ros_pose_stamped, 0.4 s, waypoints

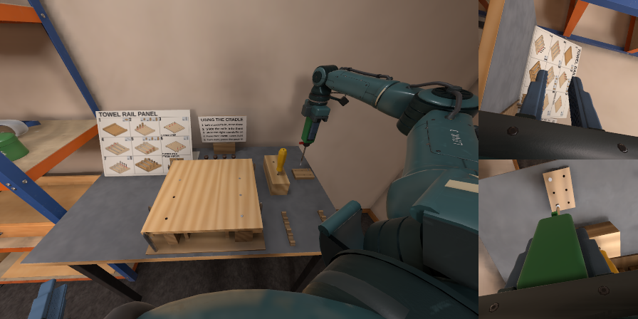R 444 -591 222, -1 0 -100, -87 49 1, 42. L 395 236 111, 100 -2 -2, 2 1 100, 26. Base. Head -32 38. Camera 103 -46 542, 67 -42 -62, -53 -85 0
right_pose: {position: {x: 0.4437, y: -0.5910, z: 0.2224}, orientation: {x: 0.507, y: -0.862, z: -0.003, w: 0.007}}
right_gripper: {position: 0.0419}
left_pose: {position: {x: 0.3948, y: 0.2357, z: 0.1113}, orientation: {x: 0.507, y: 0.502, z: 0.488, w: 0.503}}
left_gripper: {position: 0.0260}
base: {forward: 0.0000, left: 0.0000, turn_left: 0.000}
head: {pan: -0.559, tilt: 0.665}

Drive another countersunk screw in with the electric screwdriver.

right_pose: {position: {x: 0.4841, y: -0.4534, z: 0.2942}, orientation: {x: 0.508, y: -0.862, z: -0.004, w: 0.003}}
right_gripper: {position: 0.0319}
left_pose: {position: {x: 0.3947, y: 0.2359, z: 0.1112}, orientation: {x: 0.506, y: 0.502, z: 0.488, w: 0.504}}
base: {forward: -0.0001, left: 0.0001, turn_left: 0.000}
